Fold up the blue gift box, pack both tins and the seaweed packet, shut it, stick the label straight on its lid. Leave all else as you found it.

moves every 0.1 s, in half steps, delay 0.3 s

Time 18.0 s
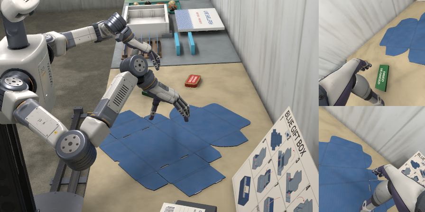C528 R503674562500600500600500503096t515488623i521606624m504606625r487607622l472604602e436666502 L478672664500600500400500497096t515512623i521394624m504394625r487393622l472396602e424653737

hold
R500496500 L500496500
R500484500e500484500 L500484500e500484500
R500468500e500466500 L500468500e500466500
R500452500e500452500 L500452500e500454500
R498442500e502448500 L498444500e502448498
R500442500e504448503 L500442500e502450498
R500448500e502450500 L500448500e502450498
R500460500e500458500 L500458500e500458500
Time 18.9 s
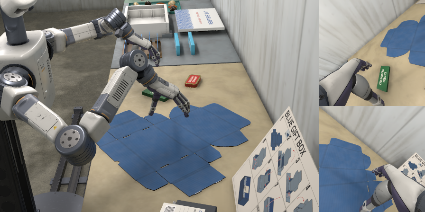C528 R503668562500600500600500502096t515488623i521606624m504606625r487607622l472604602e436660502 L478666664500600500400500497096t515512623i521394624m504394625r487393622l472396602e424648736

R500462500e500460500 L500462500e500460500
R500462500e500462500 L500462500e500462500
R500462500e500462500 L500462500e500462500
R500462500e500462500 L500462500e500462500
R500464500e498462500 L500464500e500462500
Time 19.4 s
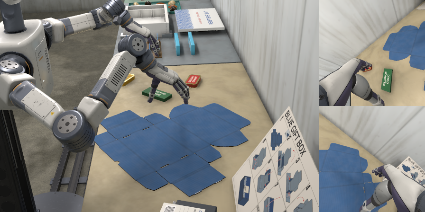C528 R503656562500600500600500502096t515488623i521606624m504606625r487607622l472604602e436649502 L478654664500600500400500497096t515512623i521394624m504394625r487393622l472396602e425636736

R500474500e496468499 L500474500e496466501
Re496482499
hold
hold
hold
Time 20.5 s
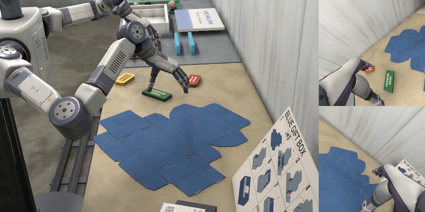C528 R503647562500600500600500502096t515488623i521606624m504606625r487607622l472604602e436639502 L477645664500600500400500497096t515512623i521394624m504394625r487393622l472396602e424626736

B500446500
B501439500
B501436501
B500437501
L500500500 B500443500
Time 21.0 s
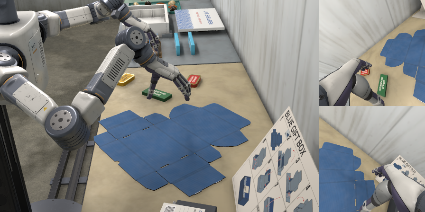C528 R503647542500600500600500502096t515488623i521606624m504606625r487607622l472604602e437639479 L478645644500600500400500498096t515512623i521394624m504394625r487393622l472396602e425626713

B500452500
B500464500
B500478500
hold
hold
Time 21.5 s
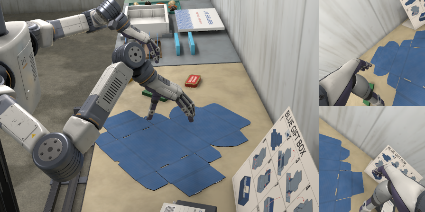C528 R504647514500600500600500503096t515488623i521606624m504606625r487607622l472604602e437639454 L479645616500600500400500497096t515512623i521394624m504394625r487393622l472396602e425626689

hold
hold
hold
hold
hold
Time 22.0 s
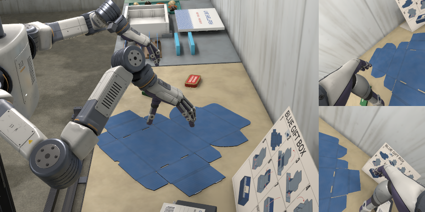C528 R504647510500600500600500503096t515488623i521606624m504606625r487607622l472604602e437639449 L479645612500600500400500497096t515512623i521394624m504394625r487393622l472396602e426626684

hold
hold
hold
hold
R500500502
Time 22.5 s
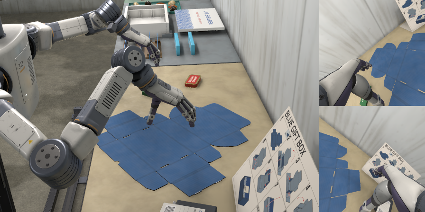C528 R504647509500600500600500503096t515488623i521606624m504606625r487607622l472604602e437639449 L479645611500600500400500497096t515512623i521394624m504394625r487393622l472396602e426626683

R499502506504500501500
R499504514512502502500
R497506524520502504500e496502497
R497508534527504506500e495502495
R496506542533506507500e495502495
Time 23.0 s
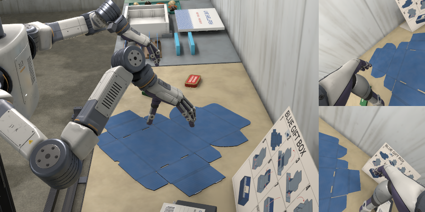C528 R504647510500600502600500503096t515488623i521606624m504606625r487607622l472604602e437639449 L479645611500600500400500497096t515512623i521394624m504394625r487393622l472396602e426626683

R492506551541508510500e493508494
R488502559550510514500e491510494
R485498564557514520500e491510494
R484492568564516525500e491510494
R481484572569520531500e489510492
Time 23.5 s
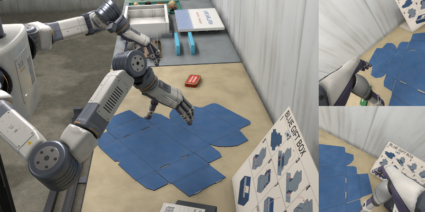C528 R503649519495597525600505499096t515488623i521606624m504606625r487607622l472604602e437640448 L479645611500600500400500497096t515512623i521394624m504394625r487393622l472396602e426626683

R482474570576522538500e487512491
R482462566580526547500e486514491
R486452558586528556500e484516491
R492442547591530566500e484514491
R501436535593532574500e482514488
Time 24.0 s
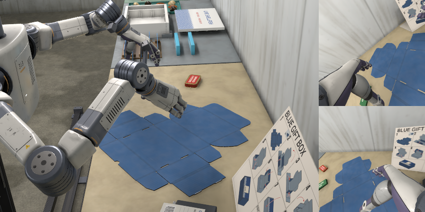C528 R498643540483560578594534494096t515488623i521606624m504606625r487607622l472604602e434643447 L479645611500600500400500497096t515512623i521394624m504394625r487393622l472396602e426626683

R513430517595532585500e484512491
R525432499596532591500e482516490
R539436479600532600500e482514490
R550446463602530602500e482514490
R557454448603526605500e484510491
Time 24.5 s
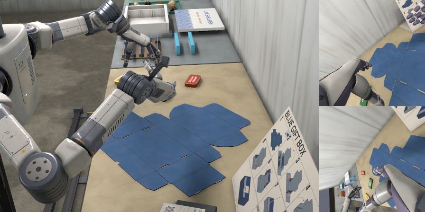C528 R498627550493487599564576514096t515488623i521606624m504606625r487607622l472604602e430646445 L479645611500600500400500497096t515512623i521394624m504394625r487393622l472396602e426626683

R557456442605520605500
R551450439610514602500
R545450438614510599500
R541460439614510593500
R536474442607512585500
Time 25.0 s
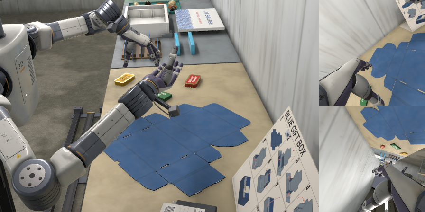C528 R513611539554435553504565576096t515488623i521606624m504606625r487607622l472604602e426648442 L479645611500600500400500497096t515512623i521394624m504394625r487393622l472396602e426626683

R531494447599512577500
R526514454591514574500
R520534461585514573500e507502507
R512546472578516569500e509498506
R504556478564518564500e511498508
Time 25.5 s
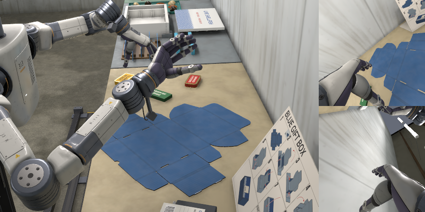C528 R525605521598481494499466594096t515488623i521606624m504606625r487607622l472604602e427648443 L479645611500600500400500497096t515512623i521394624m504394625r487393622l472396602e426626683

R497568487553518562500e511500508
R492598490546518565500e505500505
R487644491544520574500e498504500
R480678486543524578500e491506496
R473686480538526575500e486506491
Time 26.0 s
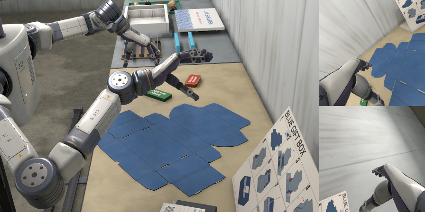C528 R526619515592538486538430561096t515488623i521606624m504606625r487607622l472604602e428648444 L479645611500600500400500497096t515512623i521394624m504394625r487393622l472396602e426626683

R466666479532528564500e484504489
R460644477525528556500e487504491
R457620479521526549500e487502491
R461596480516522540500e489504494
R467576483512518531500e491502494
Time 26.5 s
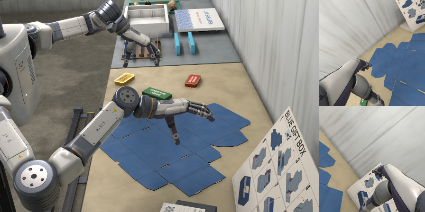C528 R518664511546589495587456523096t515488623i521606624m504606625r487607622l472604602e425650442 L479645611500600500400500497096t515512623i521394624m504394625r487393622l472396602e426626683

R474554487508514522500e495502497
R485530493503510513500e498498498
R493514496
hold
hold
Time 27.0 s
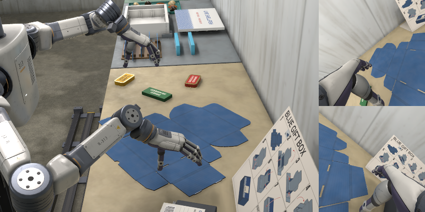C528 R509685507519598501598481504096t515488623i521606624m504606625r487607622l472604602e423650441 L479645611500600500400500497096t515512623i521394624m504394625r487393622l472396602e426626683

R500518502t500508501i500493501m500492500r500492500l500494503 L503526507500500498500t500496501i500505501m500505500r500505500l500503502
R500536502500498502500t500512501i500488501m500488500r500488500l500491505 L505556513501500494500t500490501i500510501m500511500r500511500l500508504
R500542502t500513501i500486501m500488500r500488500 L507592524500500490500t500490501i500514501m500512500r500512500l500509504
R500530500t500512500i500489500m500488500r500488500l501494503 L512614531498500487500t500487500i500512500m500512500r500512500l501508504
R500516502t500512500i500489500m500488500r500488500l501491503 L511632535500500488500t500488500i500511500m500512500r500512500l501507503
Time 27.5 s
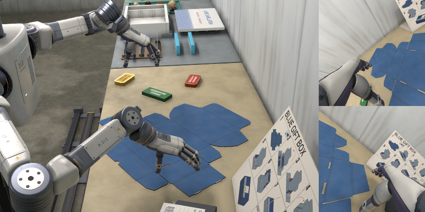C528 R508687507518598500598482502096t515490624i521604625m504605625r488605622l472603603e423650441 L479646612500600500400500497096t515511623i521396625m504395625r488394622l472396603e425627684

Rt500512500i500489500m500488500r500488500l501490502 L511632535501500486500t500488500i500511500m500512500r500512500l500517503
Rt500512500i500489500m500488500r500488500l500489501 L512630533501500486500t500487500i500511500m500512500r500512500e445534521
Rt500504500i500499500m500499500r500495500 L510624531501500486500t500499500i500500499m499500500r500506500l500506500
Rt501513498i500494499m500497499r500495500l500494500 L507592524500500490500t500491500i500503500m500502500r500505500l500501499
Rt500502500i500497500m500496500l500496500 L503556513499500494500t500498500i500504500m500505500r500504500l500502499
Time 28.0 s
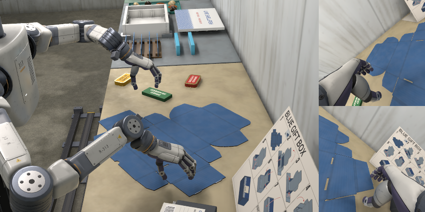C528 R508693507517599500598483503059t515510624i521583626m504584625r488584622l473588609e422653442 L482674619510600500401510497062t515492624i521416626m504415625r488414622l473412609e412638690

Rt500502500i500497500m500498500 L505522507t500496500i500505500m500505500l500503500
Rt500511498i500492499m500495499 L502508500500500498500t500498500i500504500m500505500
Rt500502500i500498500m500499500l500499500 L500500500t500489498i500505499m500502499
Rt500497500i500501500 Lt500498500i500501500m500502500
Rm500500501
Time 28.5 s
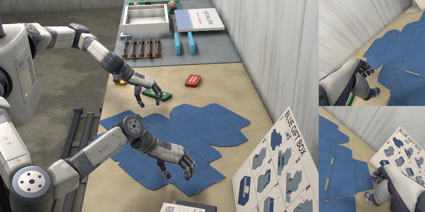C528 R508693507517599500599483503042t515520624i521576625m504577625r488576622l473578609e422653442 L484694624517599500402517498045t515484625i521424625m504423625r488424622l472422609e405643692

hold
R500502500 L500502500
R500514500 L500512498
R500526502500502498500 L499524496
R501542506 L499540494
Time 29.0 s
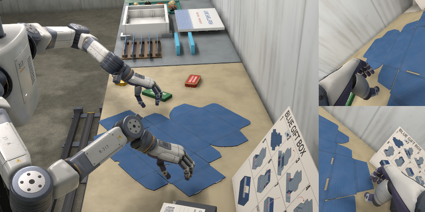C528 R508693507517599500599483503041t515519624i521575625m504575625r488576622l473578609e422653442 L484693624517598500402517498041t515481624i521425625m504425625r488424622l472423609e405643692

R502548511 L500548492
R500540512 L500540488
R499520516 L505520487
R492508511 L514510493
R482508507t501499501 L527510499
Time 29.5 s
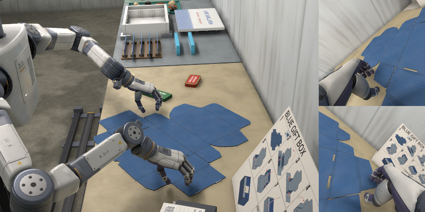C528 R508702509518598500598482502041t515519624i521575625m504575625r488576622l473578609e422657444 L484702622517598500402517498041t515481625i521425625m504425625r488424622l472423609e405648690

R471508502t501497501 L543510509t503500500
R459506502 L556510514500498500500t503499500e525500489
R441506498t501493502e472492476 L571510511
R427508499t501492502 L581510502t502496500
R419508496t501492501 L579510492
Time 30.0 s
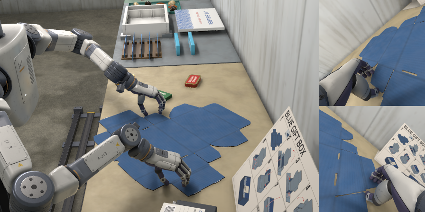C528 R505702511518598501598482502037t515524623i521575625m504575625r488576622l473578609e421658444 L488702621517599500401517498044t514484624i521425625m504425625r488424622l472423609e408649689

R421508496t501491501 L573510482t502495500
R434508495t501490501 L562508478
R448508495t501490501 L550508477t503495500
R464506495 L536506483
R475502495t501490500 L524500491
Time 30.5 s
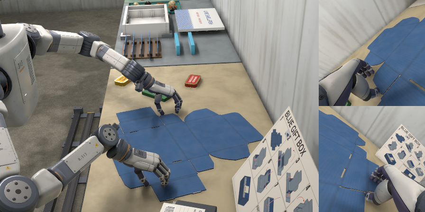C528 R486702510519598501598481502039t515521624i521575625m504575625r488576622l473578609e411656436 L507702620516599500401516497043t514483624i521425625m504425625r488424622l472423609e420650680

R483484492t500490500 L516482501
R487464491 L513462507t502500501
R493454493t499501500 L507452507t500501500
R497462495t499506500 L501460504t498503500
R500478500t499507500 L500478500
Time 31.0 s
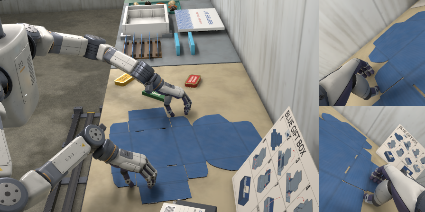C528 R479700509518598501598482502048t516512625i521575625m504575625r488576622l473578609e407654433 L514700618517599500401517497039t517479624i521425625m504425625r488424622l472423609e424650678

hold
hold
hold
hold
R500482500e507486497 L500480500e503484505
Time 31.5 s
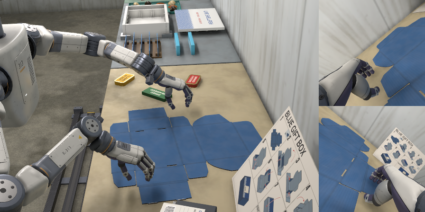C528 R479694508518598500598482502043t515517625i521575625m504575625r488576622l473578609e408651432 L514694618517599500402517497041t515481624i521425625m504425625r488424622l472423609e424648678

R500464500 L500462500
R500458498 L502458502
R498470500 L500472500
R500484500 L500484500
hold
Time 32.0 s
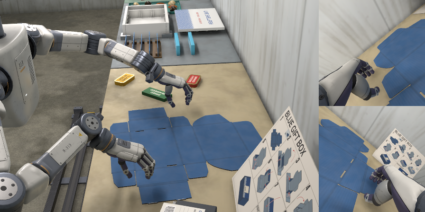C528 R479690508518598500598482502042t515518625i521575625m504575625r488576622l473578609e409649432 L515690618517598500402517497041t515481624i521425625m504425625r488424622l472423609e425646679

hold
L500500500
hold
R500500500 B500496505
B500483517
B500468532
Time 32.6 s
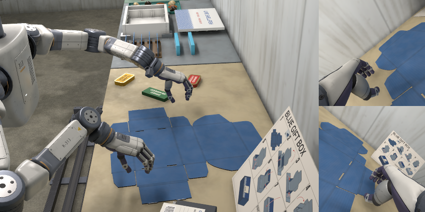C528 R479686508518598500598482502042t515518625i521575625m504575625r488576622l473578609e409648432 L515686618517598500402517497041t515481624i521425625m504425625r488424622l472423609e425644679

B499460540
B499464537
B499477523
hold
hold
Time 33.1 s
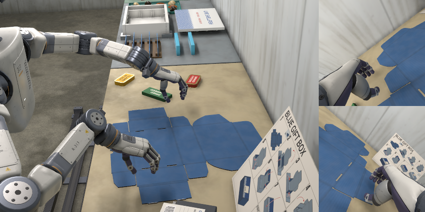C528 R484686506518598503598482512042t515518625i521575625m504575625r488576622l473578609e423648423 L508686619517598502402517487041t515481624i521425625m504425625r488424622l472423609e413644671

hold
hold
hold
hold
hold
